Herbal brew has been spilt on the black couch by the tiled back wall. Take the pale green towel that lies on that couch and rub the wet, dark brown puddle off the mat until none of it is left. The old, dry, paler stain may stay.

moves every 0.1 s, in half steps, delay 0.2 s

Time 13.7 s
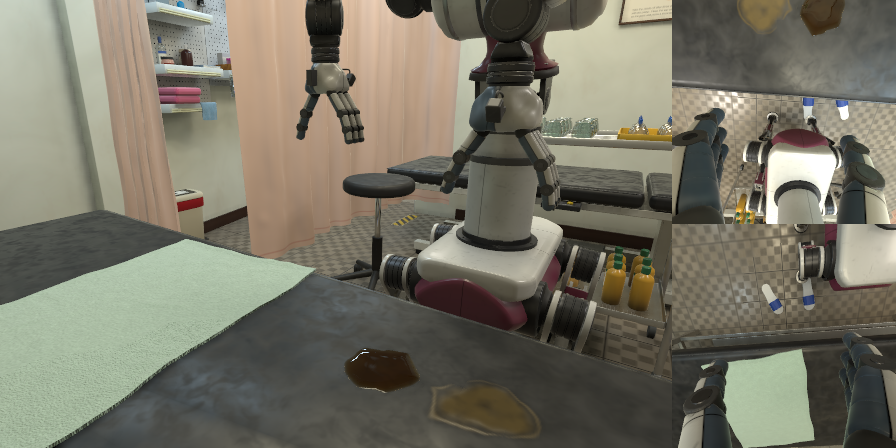C517 R495519475500600500581500441126t500425645i523574647m500574647r477574647e501382470 L559533394500600500419500559126t500576645i523426647m500426647r477426647e608417369

hold
R500506500 L500508500
R500520500502500498500e497522485 L502522502502500498500e496524489
R500540502e493542470 L502540502e492544478
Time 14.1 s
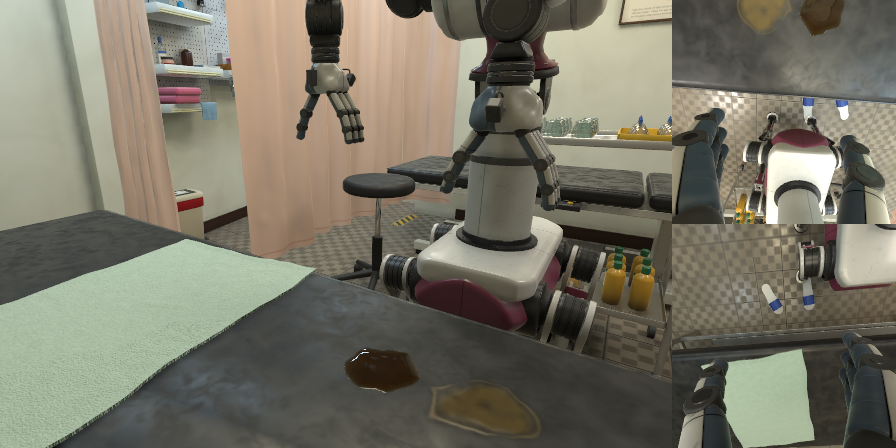C517 R495519476500600500581500441126t500425645i523574647m500574647r477574647e500382469 L559534394500600500419500559126t500576645i523426647m500426647r477426647e608418369

R502564502507500495500e482566456 L502556500502500498500e487556471
R505584505512500492500e467590445 L500560498e483558472
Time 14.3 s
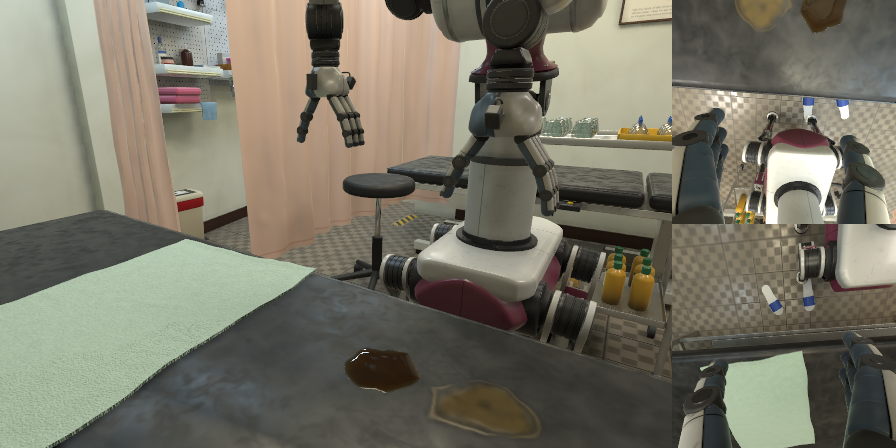C517 R496524476501600501581500441126t500425645i523574647m500574647r477574647e500387466 L560538395501600501419500559126t500576645i523426647m500426647r477426647e607423366

R508586510512500490500e461594446 L500554502e480554474
R508580512512500490500e462590450 L500546502500500500500e482548474
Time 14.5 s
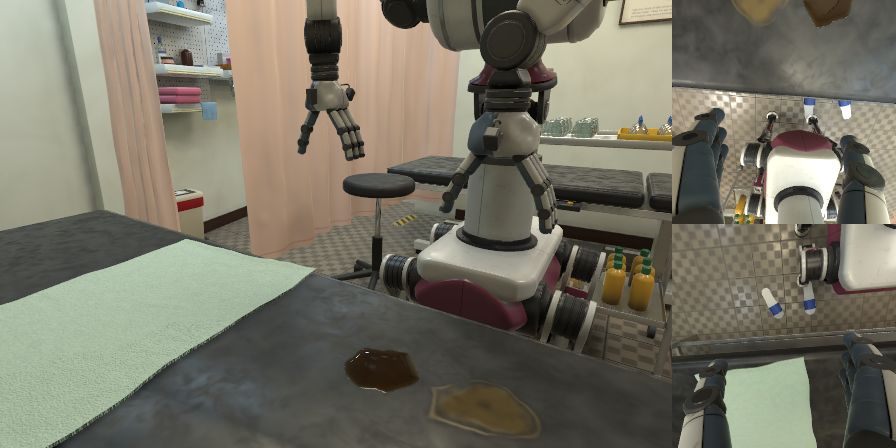C517 R496530476503600504581500441126t500425645i523574647m500574647r477574647e498391463 L560543394501600502419500559126t500576645i523426647m500426647r477426647e606426365

R508574512512500490500e466584455 L500542500e482546474
R508568512512500492500e467582457 L500540500e482544474
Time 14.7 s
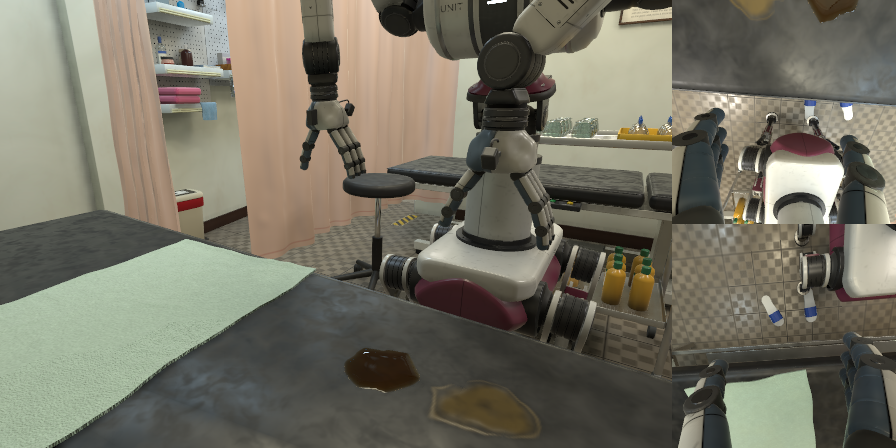C517 R497539477507599509581500441126t500425645i523574647m500574647r477574647e494401457 L560549395501600501419500559126t500576645i523426647m500426647r477426647e604432362

R510566512514500492500e469582458 L498538500e482542474
R510562512512500492500e471578460 L498530498498500500500e482536474
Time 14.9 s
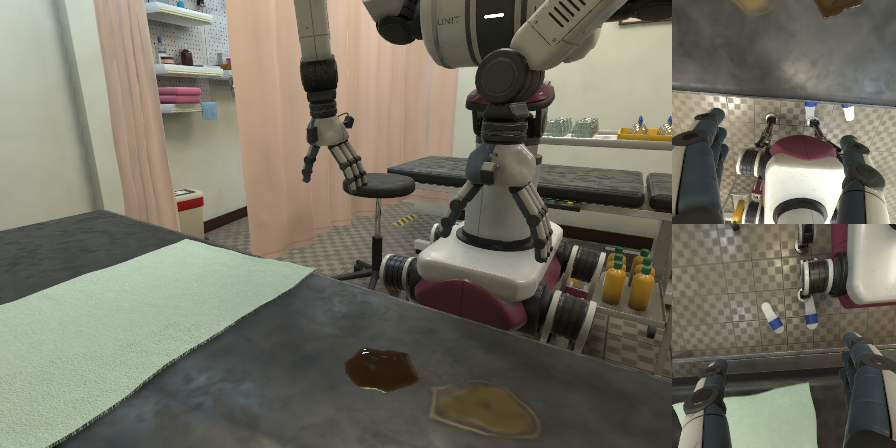C517 R498549479511598514581500441126t500425645i523574647m500574647r477574647e489415450 L560554395501600502419500559126t500576645i523426647m500426647r477426647e602439358

R506546509509500494500e478560467 L499518496498500502500e486526477
R503520505e489528484 L498504498498500502500e494506489
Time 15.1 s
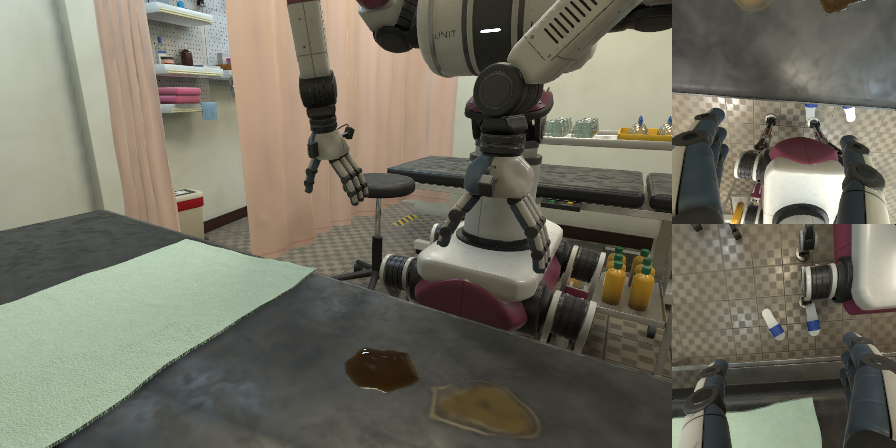C517 R499554480513597518581500441126t500425645i523574647m500574647r477574647e487419448 L560557395501600502419500559126t500576645i523426647m500426647r477426647e601441356

Re501508496 L498496498498500502500
hold
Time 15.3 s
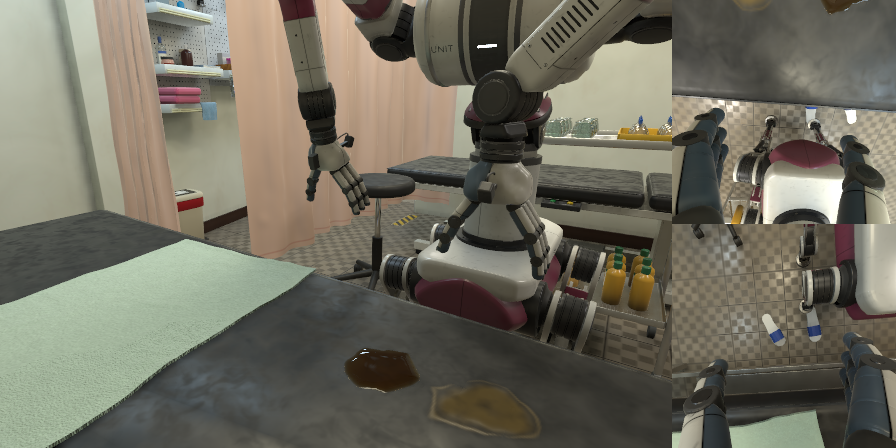C517 R500558481515597521581500441126t500425645i523574647m500574647r477574647e484426444 L560559394500600501419500559126t500576645i523426647m500426647r477426647e599444354

hold
hold
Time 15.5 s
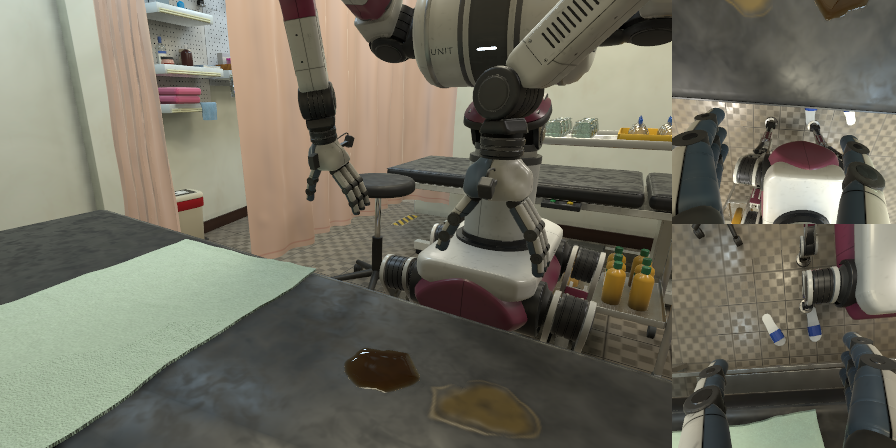C517 R500558481515597521581500441126t500425645i523574647m500574647r477574647e484426444 L559557394499600499419500559126t500576645i523426647m500426647r477426647e599443354

R484504485498500502500t500504500i500496500m500496500r500496500 L514490490
R471504470493500503500t500512500i500488500m500488500r500488500 L530472479
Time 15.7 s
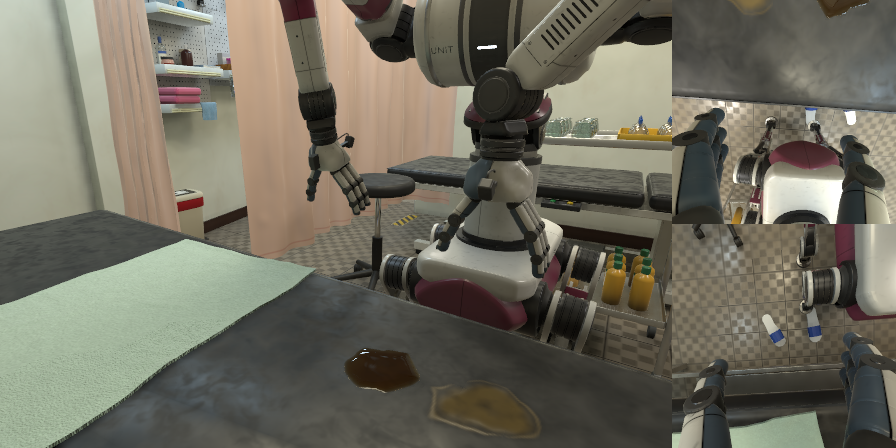C517 R500558481515597521581500441126t500425645i523574647m500574647r477574647e484427443 L559558394500600500419500559126t500576645i523426647m500426647r477426647e599444354

R457508456493500505500 L544464470
R449512444493500505500t500510499i500490499m500490499r500490499 L550462462
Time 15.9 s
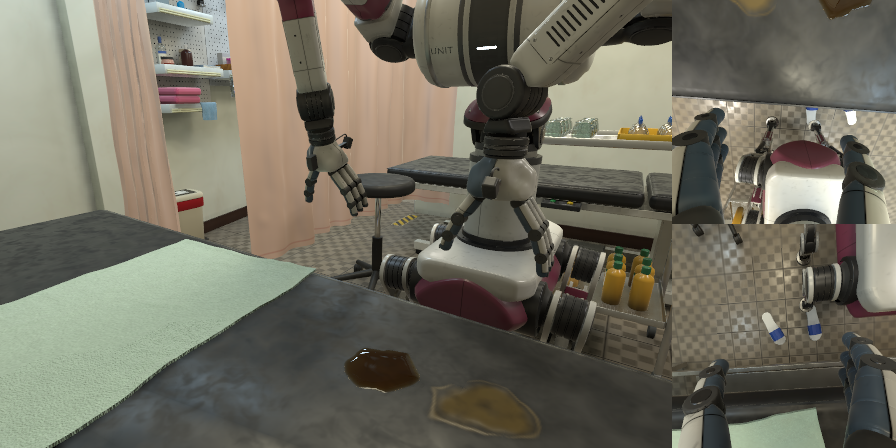C517 R497558478514597519581500441122t500429646i523568647m500568647r477568647e483425446 L563555392500600500419500559126t500576645i523426647m500426647r477426647e603441353

R441512434493500507500t500507499i500490499m500490499r500490499 L554458459
R435512431491500506500t500506500i500489500m500489500r500489500 L557454458
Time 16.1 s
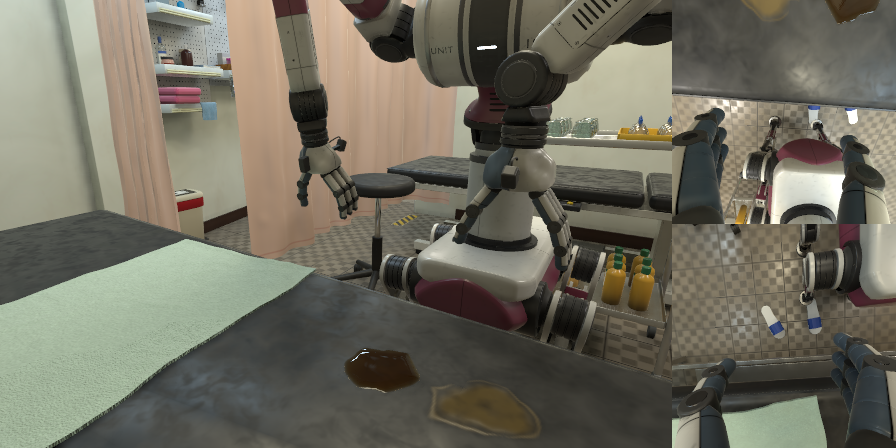C517 R493559474513598517581500441109t500435646i523562647m500562647r477562647e482425447 L566552389500600500419500559126t500576645i523426647m500426647r477426647e607439352

R432512428491500504500t500506500i500488500m500488500r500488500 L557454458
R430512426493500505500t500507500i500494500m500494500r500494500 L556456460
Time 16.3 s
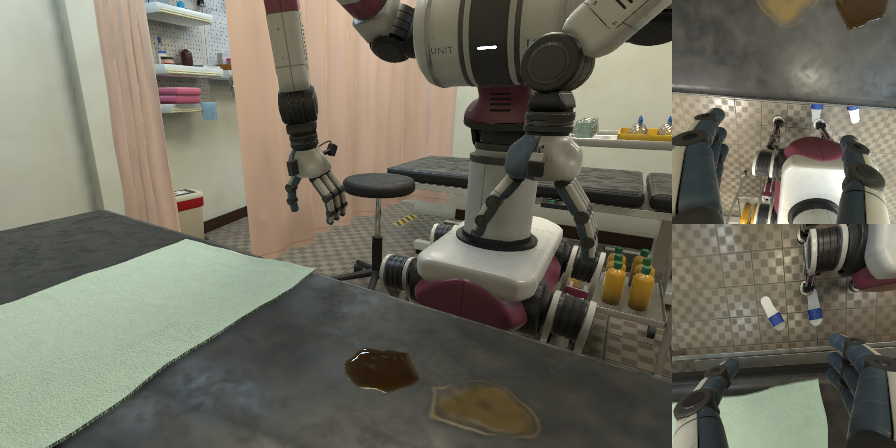C517 R486561467510598515581500441099t500439645i523556646m500556646r477556646e479424451 L572547385499600500419500559126t500576645i523426647m500426647r477426647e616435351

R431512424493500507500t500508500i500495500m500495500r500495500 L552458463
R433514425493500507500t500509499i500496500m500496500r500496500 L547462464
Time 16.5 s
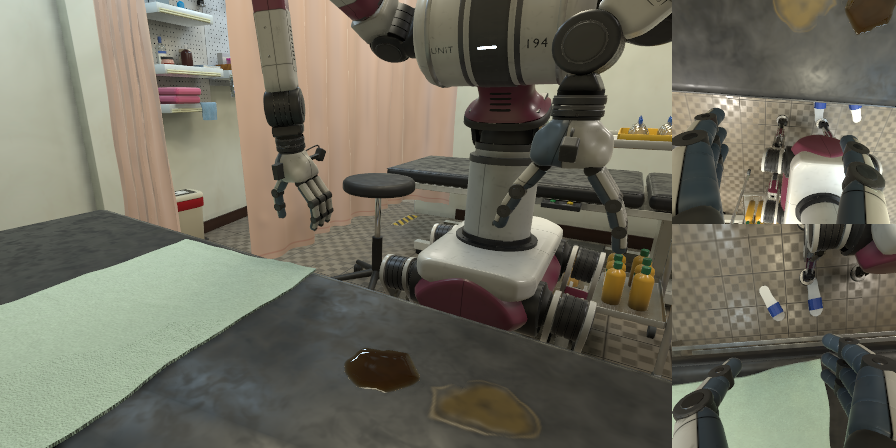C517 R479562459509599512581499441090t500442645i523549647m500549647r477549647e474425456 L578542380499600500419499559126t500576645i523426647m500426647r477426647e626430351

R430514426491500506500t500504500i500499500m500499500r500499500 L538468470
R430514426491500506500t500505500i500495500m500495500r500495500 L528476479e564504506
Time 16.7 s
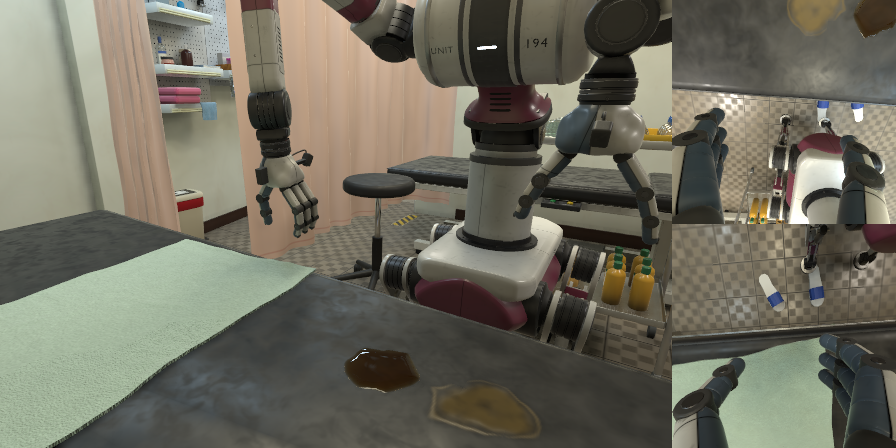C517 R472563451507599509581500441084t500446645i523547646m500547646r477547646e471426460 L584538376499600500419499559126t500576645i523426647m500426647r477426647e637427353

R430514426491500506500t500501500i500498500m500498500r500498500 L516488489
R431514424493500507500t500504500 L507498495
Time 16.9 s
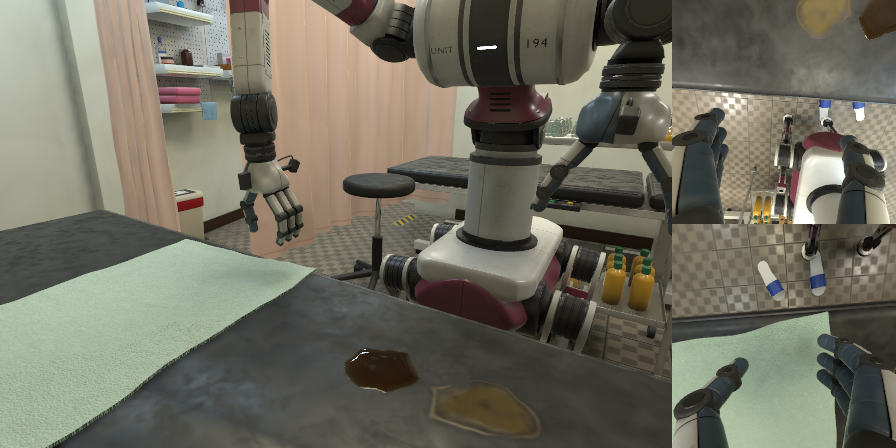C517 R462565441505600506581500441079t500449645i523546646m500546646r477546646e466432463 L588534373499600500419499559126t500576645i523426647m500426647r477426647e648427354

R430516426493500505500t500509500i500496500m500496500r500496500
R435524431493500505500t500519499i500491500m500491500r500491500
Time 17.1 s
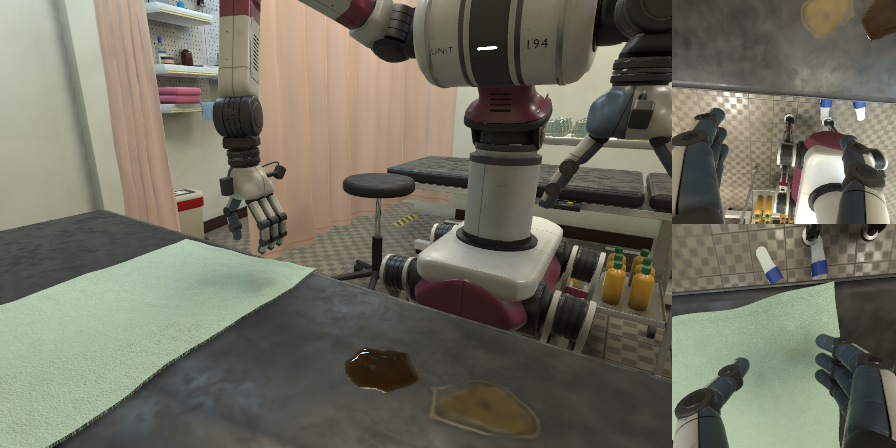C517 R457566435503600504581500441076t500450645i523544646m500544646r477544646e465434463 L589534372499600500419500559126t500576645i523426647m500426647r477426647e650427354

R446538441t500502500i500499500m500499500r500499500
R458552454t500496500i500504500m500504500r500504500
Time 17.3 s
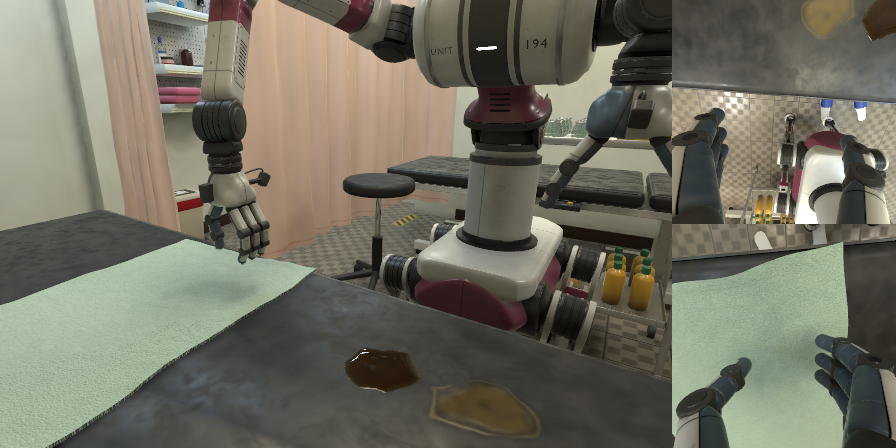C517 R450568427502600502581499441070t500455645i523542646m500542646r477542646e463439463 L589534372500600500419500559126t500576645i523426647m500426647r477426647e650427354

R473558471
R486556485
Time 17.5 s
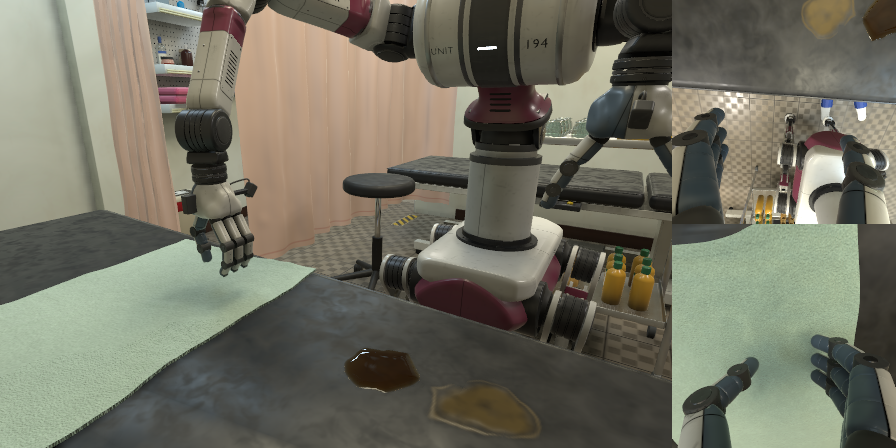C517 R443574420501600501581500441065t500459645i523541647m500541647r477541647e461450461 L589534372500600500419500559126t500576645i523426647m500426647r477426647e649427354

R497546495
R500534498
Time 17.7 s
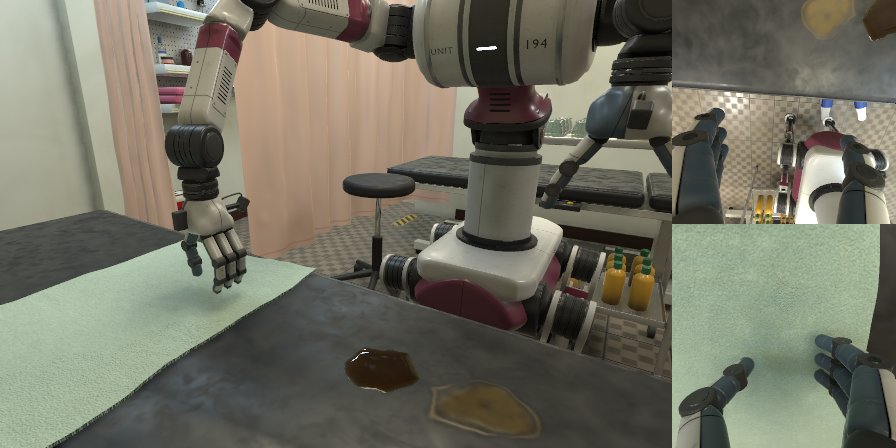C517 R442578419501600501581500441071t500455645i523543647m500543647r477543647e461454460 L589534372500600500419500559126t500576645i523426647m500426647r477426647e649427354

R500518498
hold
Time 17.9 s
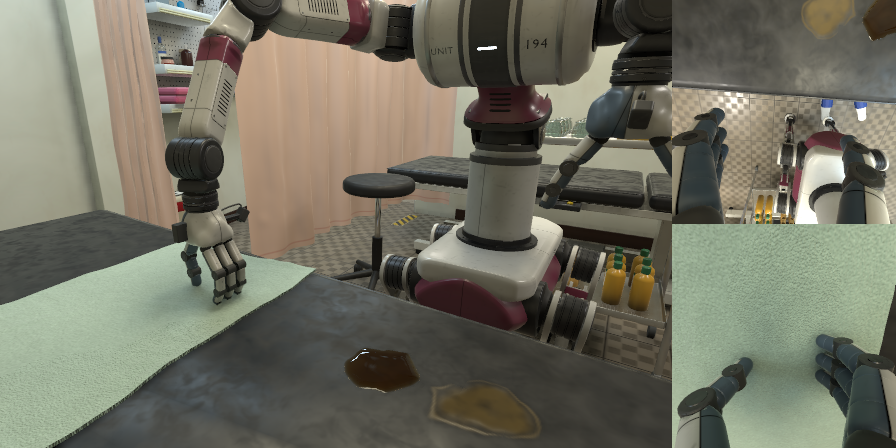C517 R441582418501600500581500441072t500454645i523544646m500544646r477544646e461459459 L589534372500600500419500559126t500576645i523426647m500426647r477426647e649427354

hold
hold
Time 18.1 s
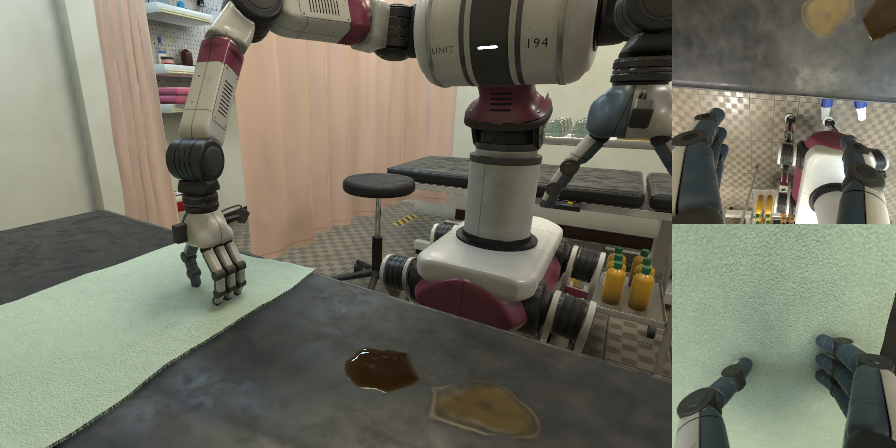C517 R441583418501600500581499441072t500454645i523544646m500544646r477544646e461459459 L589534373500600500419500559126t500576645i523426647m500426647r477426647e649427354

hold
Rm500501501r500501501
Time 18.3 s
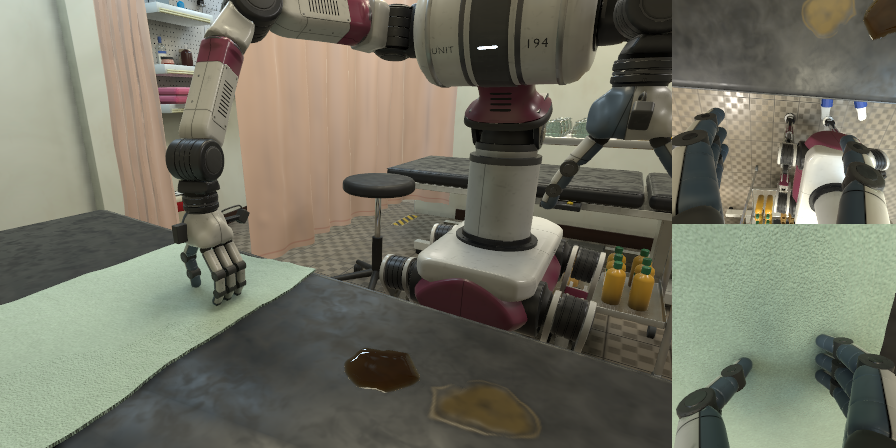C517 R441583418501600500581499441072t500454645i523544646m500544646r477544646e461459459 L589534373500600500419500559126t500576645i523426647m500426647r477426647e649427354

L496498497
Ri500501501
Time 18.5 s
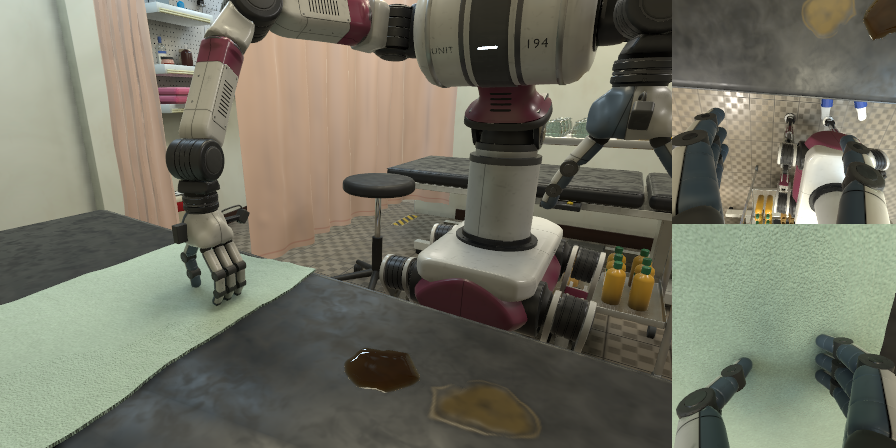C517 R441583418501600500581499441072t500454645i523544646m500544646r477544646e461459459 L589534373500600500419500559126t500576645i523426647m500426647r477426647e649427354

L496498497
hold
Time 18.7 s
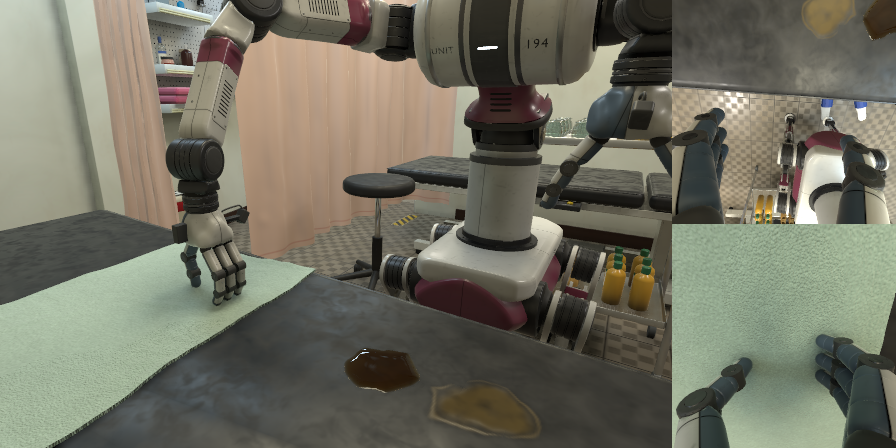C517 R441583418501600500581499441072t500454645i523544646m500544646r477544647e461459459 L589534372500600500419500559126t500576645i523426647m500426647r477426647e649427354

hold
hold
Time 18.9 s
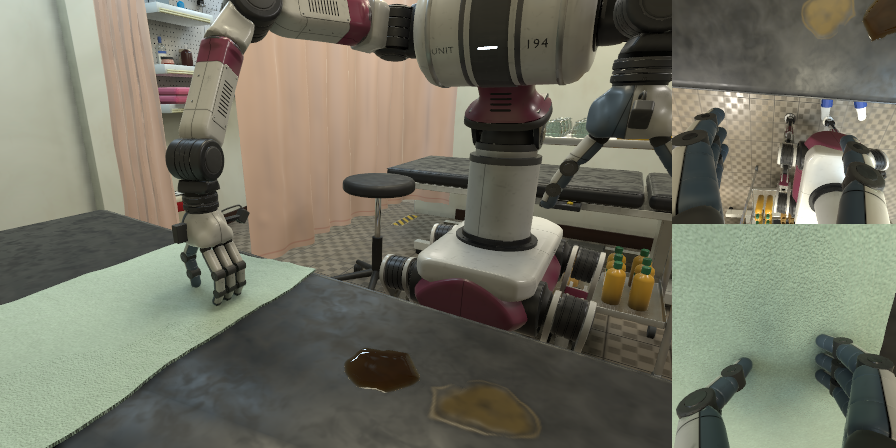C517 R441583418501600499581499441072t500454645i523544647m500544647r477544647e461459459 L589534372500600500419500559126t500576645i523426647m500426647r477426647e649427354

Ri500502500
R500512500t500504500i500497500m500496500r500496500
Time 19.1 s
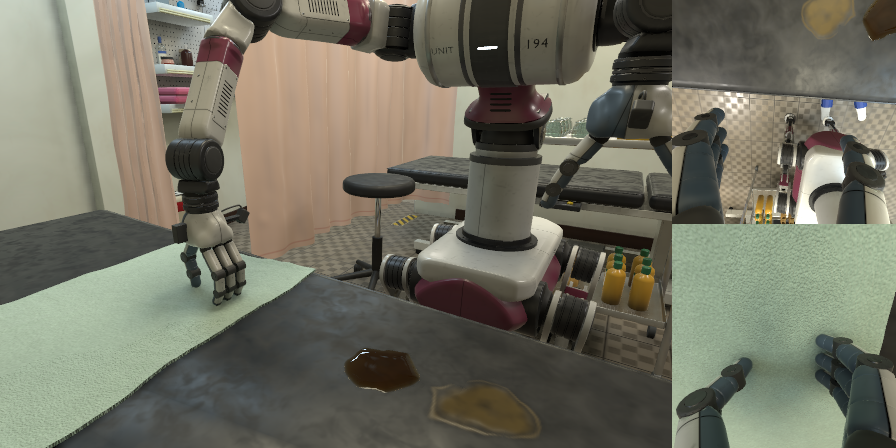C517 R441583418501600500581499441072t500454645i523544647m500544647r477544647e461459459 L589534372500600500419500559126t500576645i523426647m500426647r477426647e649427354

Rt500505500i500495500m500495500r500495500
hold
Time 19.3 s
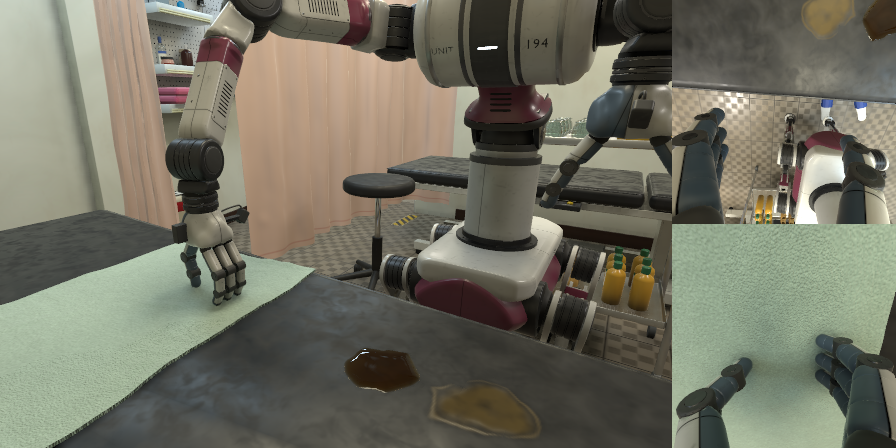C517 R441583418501600500581499441072t500454645i523544647m500544647r477544647e461459459 L589534372500600500419500559126t500576645i523426647m500426647r477426647e649427354

Rt500505500i500495500m500495500r500495500
Rt500505500i500495500m500495500r500495500
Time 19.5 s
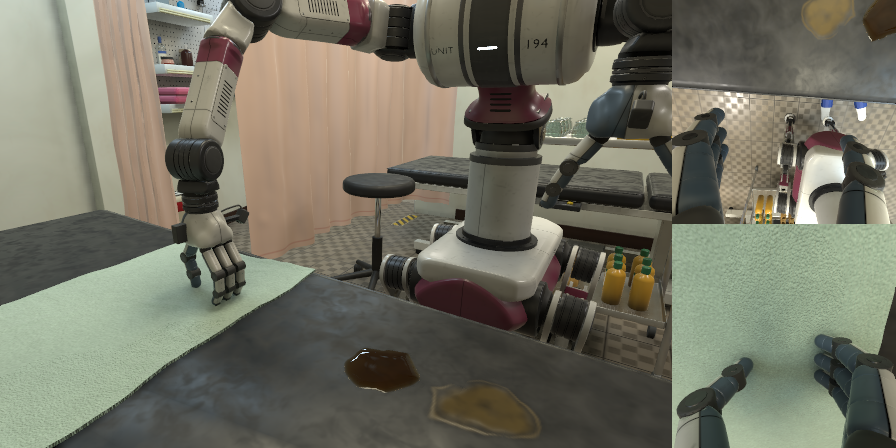C517 R441583418501600500581499441068t500456645i523541647m500541646r477542646e461459459 L589534372500600500419500559126t500576645i523426647m500426647r477426647e649427354

R501512504t500505500i500495500m500495500r500495500
Rt500505500i500495500m500495500r500495500
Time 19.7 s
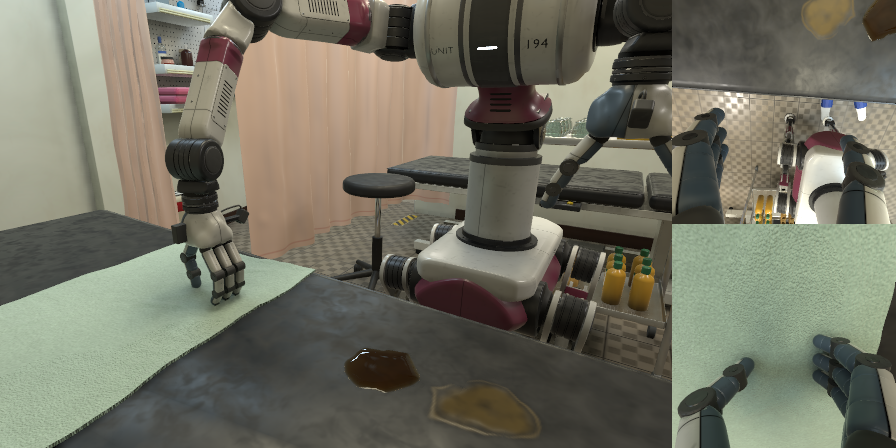C517 R441583418501600499581499441065t500457645i523540646m500540646r477540646e461459459 L589534372500600500419500559126t500576645i523426647m500426647r477426647e649427354

Rt500505500i500495500m500495500r500495500
Rt500505500i500495500m500495500r500495500
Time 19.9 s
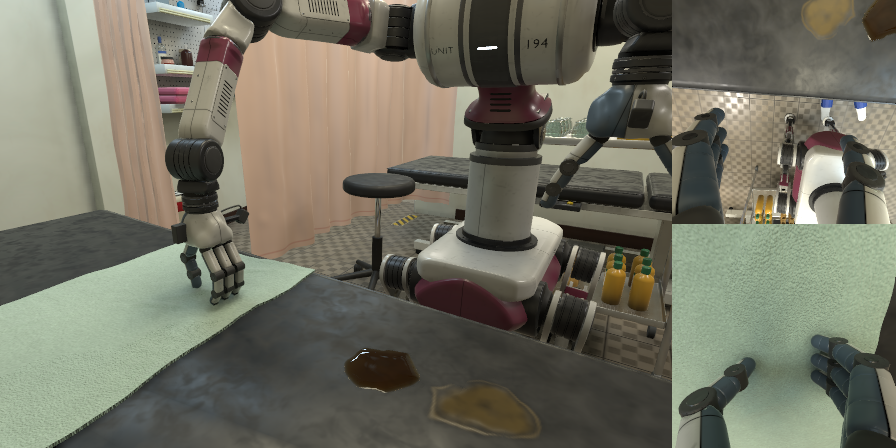C517 R441583418501600499581499441061t500459645i523538646m500537646r477538646e461459459 L589534372500600500419500559126t500576645i523426647m500426647r477426647e649427354

Rt500505500i500495500m500495500r500495500
Rt500500501i500495500
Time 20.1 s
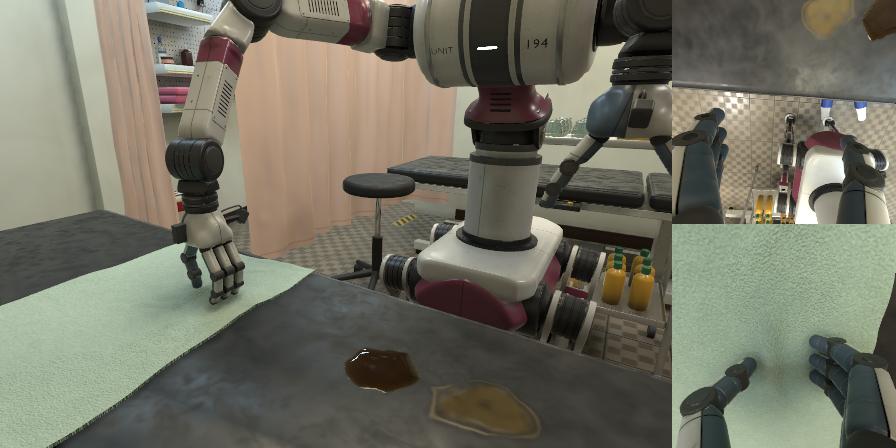C517 R441583418501600500581499441058t500460645i523536646m500535646r477535646e461459459 L589534372500600500419500559126t500576645i523426647m500426647r477426647e649427354

Rt500499500m500496500r500496500
Ri500496500m500496500r500496500
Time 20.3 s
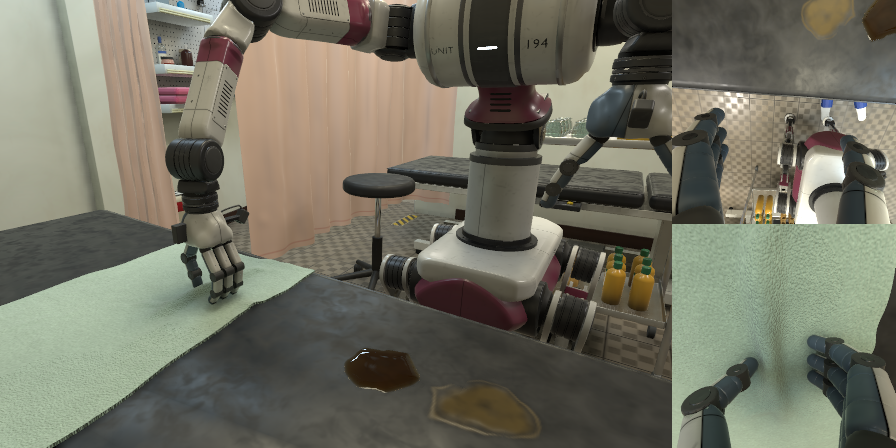C517 R441583418500600500581499441055t500461645i523533646m500533646r477533646e461459459 L589534372500600500419500559126t500576645i523426647m500426647r477426647e649427354

Ri500496501m500496501r500496501
Ri500496501m500496501r500496501
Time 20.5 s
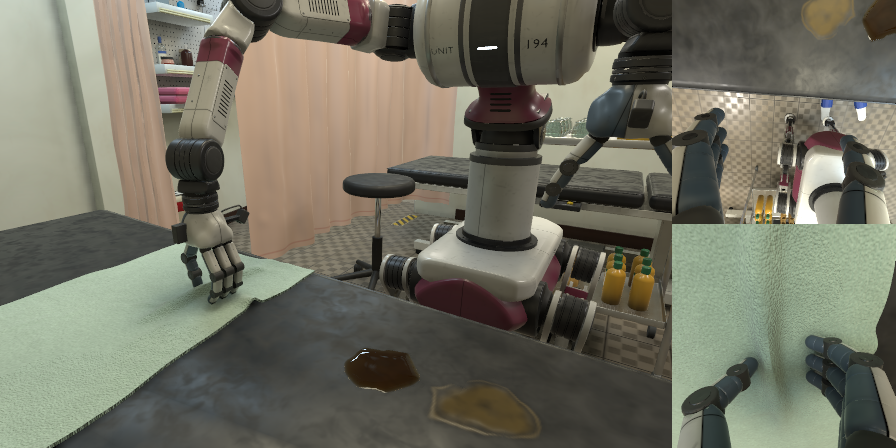C517 R441583418500600500581499441054t500461645i523532646m500532646r477532646e461459459 L589534372500600500419500559126t500576645i523426647m500426647r477426647e649427354

Ri500496501m500496501r500496501
Ri500495500m500495500r500495500
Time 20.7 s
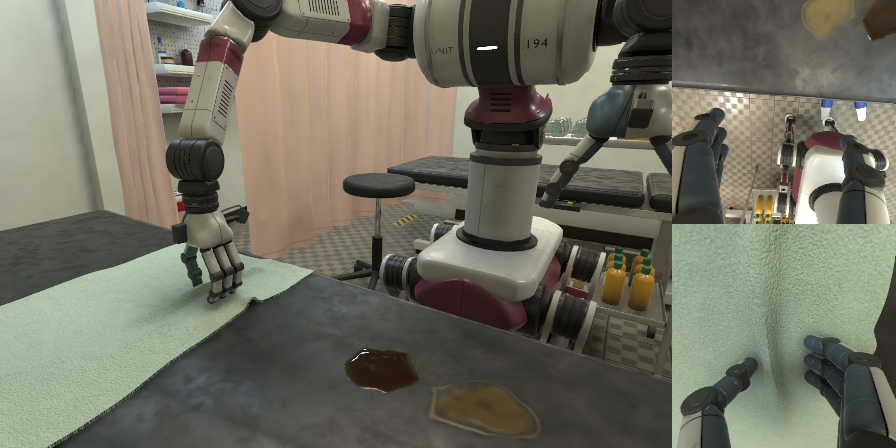C517 R441583418500600500581499441052t500460645i523530646m500530646r477530646e461459459 L589534372500600500419500559126t500576645i523426647m500426647r477426647e649427354

Ri500495500m500495500r500495500
Ri500495500m500495500r500495500
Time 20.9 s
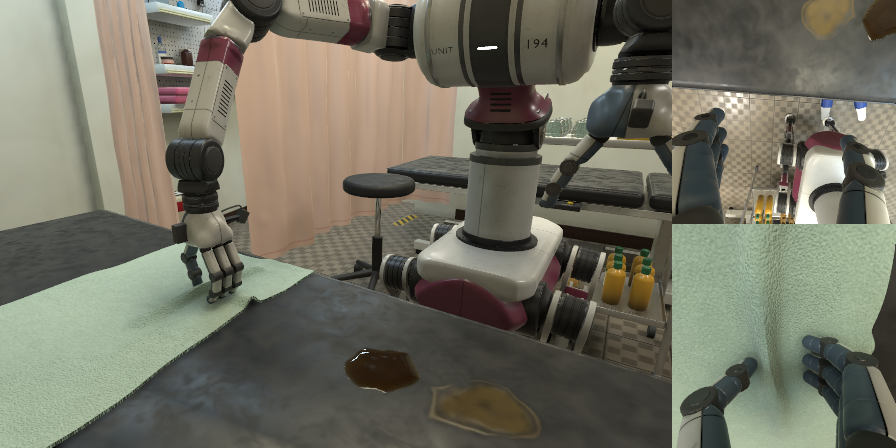C517 R441582418501600499581499441051t500460645i523529647m500528647r477528647e461459459 L589534372500600500419500559126t500576645i523426647m500426647r477426647e649427354

Ri500495500m500495500r500495500
Ri500495500m500496500r500495500
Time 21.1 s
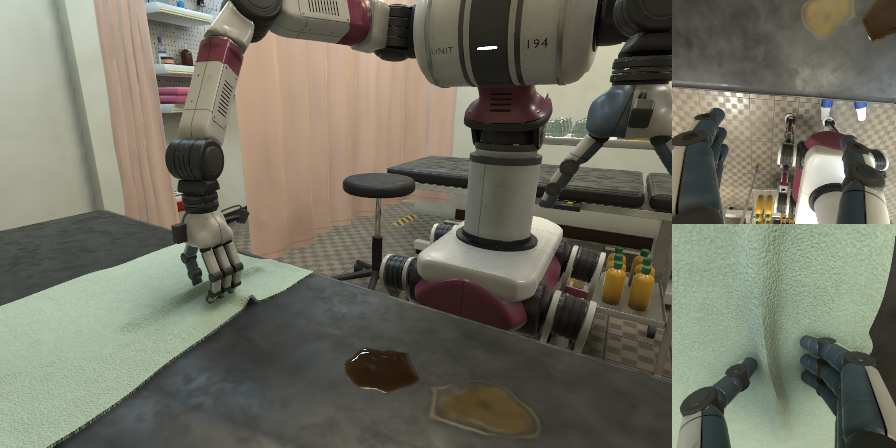C517 R441582418501600499581499441047t500460645i523525646m500525646r477525646e461459459 L589534372500600500419500559126t500576645i523426647m500426647r477426647e649427354

Ri500495500m500496500r500496500
Ri500496500m500496500r500496500
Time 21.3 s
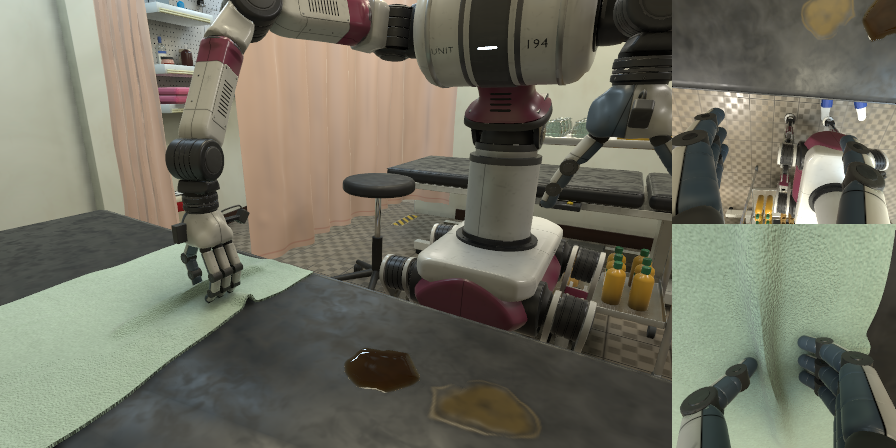C517 R441583418501600499581499441045t500460645i523523646m500522646r477522646e461459459 L589534372500600500419500559126t500576645i523426647m500426647r477426647e649427354

Ri500496500r500496500
Ri500496501m500497501r500496501
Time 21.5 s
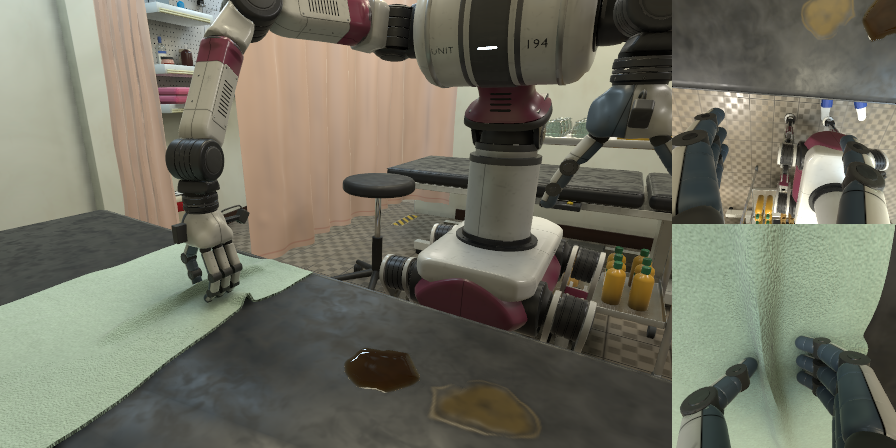C517 R441583418501600500581499441043t500460645i523521646m500521646r477521646e461459459 L589534372500600500419500559126t500576645i523426647m500426647r477426647e649427354

Rm500497501r500497501
Ri500496501m500497501r500496501
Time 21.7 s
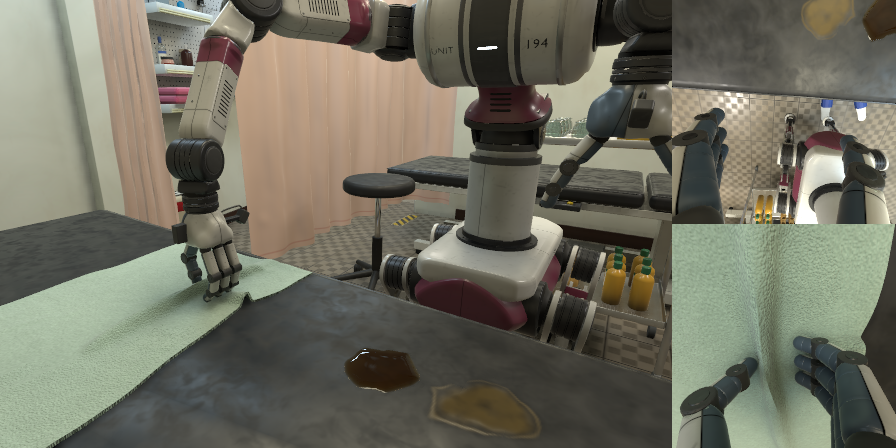C517 R441583418500600500581499441041t500460644i523518646m500518646r477518646e461459459 L589534372500600500419500559126t500576645i523426647m500426647r477426647e649427354

Ri500495500m500496500r500496500
Ri500495500m500496500r500495500
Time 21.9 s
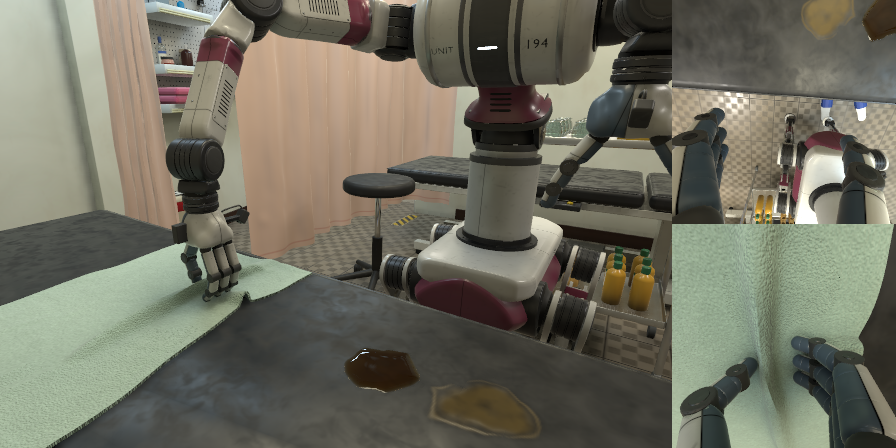C517 R441582418500600500581499441039t500460644i523516647m500517646r477516646e461459459 L589534372500600500419500559126t500576645i523426647m500426647r477426647e649427354

Ri500495500m500496500r500495500
Ri500496500m500496500
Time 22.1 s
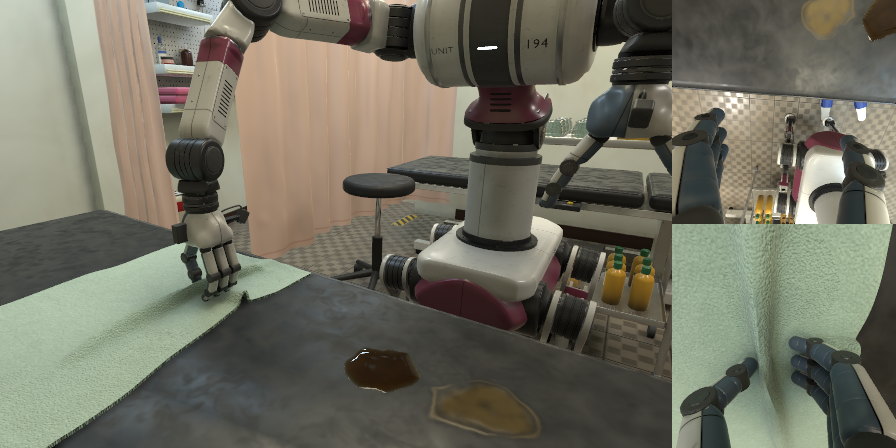C517 R441583418500600500581499441037t500460645i523514646m500515646r477514646e461459459 L589534372500600500419500559126t500576645i523426647m500426647r477426647e649427354

Ri500496501m500497501r500496501
Ri500496501m500497501r500496501
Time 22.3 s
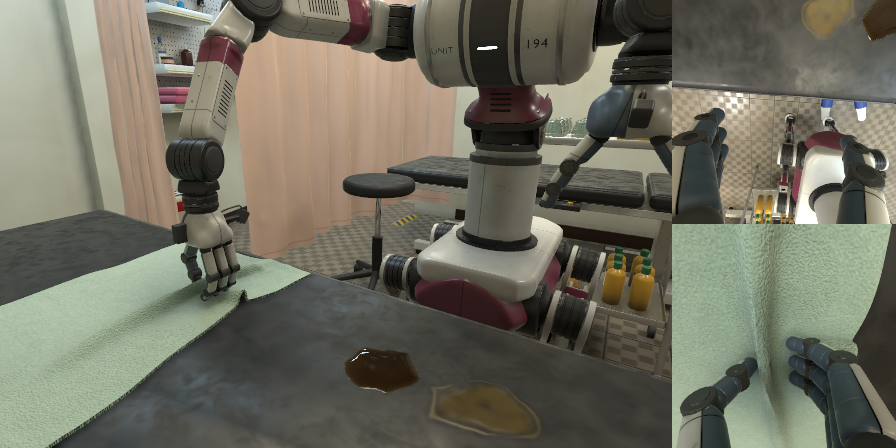C517 R441583418500600500581499441034t500460644i523511646m500512646r477511646e461459459 L589534372500600500419500559126t500576645i523426647m500426647r477426647e649427354

Ri500496501m500497501r500496501
Ri500495500m500496500r500496500
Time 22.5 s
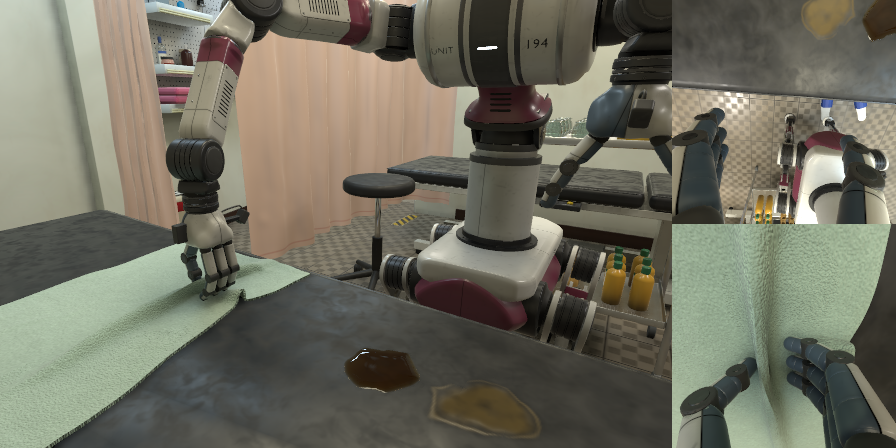C517 R441583418500600500581500441032t500460644i523508646m500510646r477509646e461459458 L589534372500600500419500559126t500576645i523426647m500426647r477426647e649427354

Ri500495500m500496500r500496500
Ri500496500m500496500r500496500
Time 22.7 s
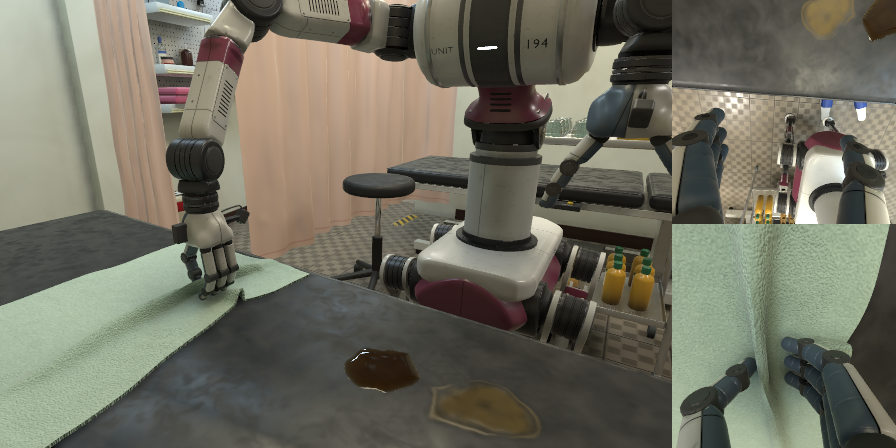C517 R441583418500600500581500441029t500460644i523505646m500506646r477505646e461459458 L589534372500600500419500559126t500576645i523426647m500426647r477426647e649427354

Ri500497501m500497501r500496501
Rm500497501r500498501
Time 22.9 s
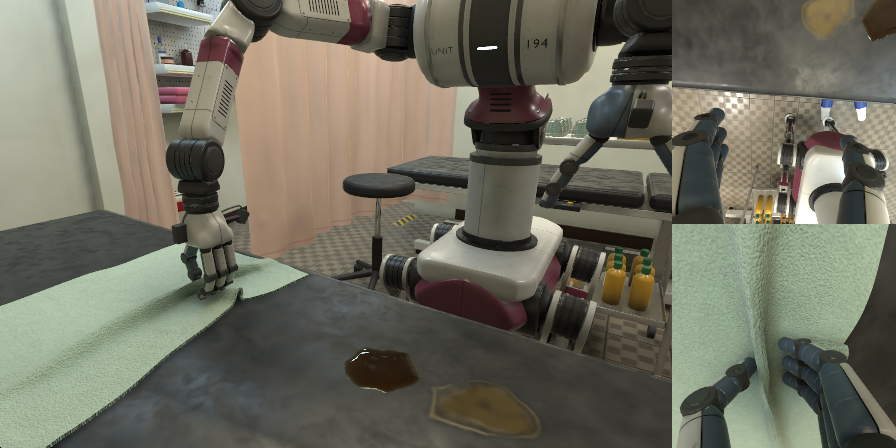C517 R441583418500600500581500441026t500460644i523502646m500504646r477503646e461459458 L589534372500600500419500559126t500576645i523426647m500426647r477426647e649427354

Rt500505500i500499500m500501500r500499500
Rt500518497i500494497m500495497r500495497
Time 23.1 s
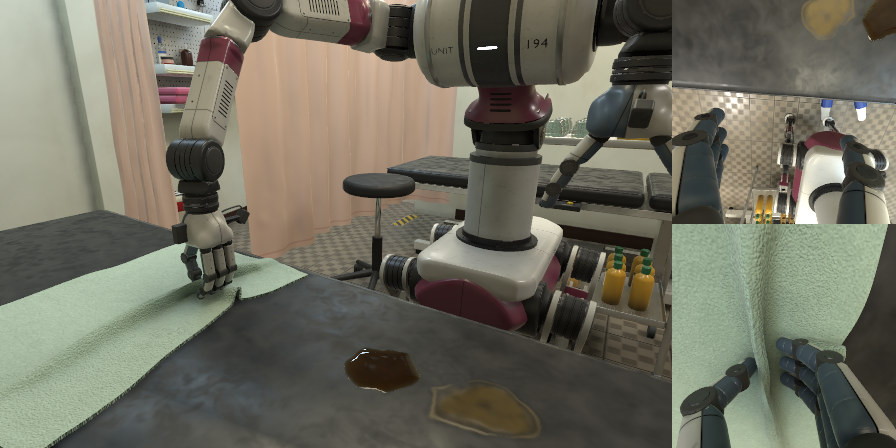C517 R441583418500600500581500441023t500460644i523500646m500501646r477500646e461459458 L589534372500600500419500559126t500576645i523426647m500426647r477426647e649427354

Rt500528493i500489494m500491495r500490494
Rt500529492i500488494m500489495r500488494
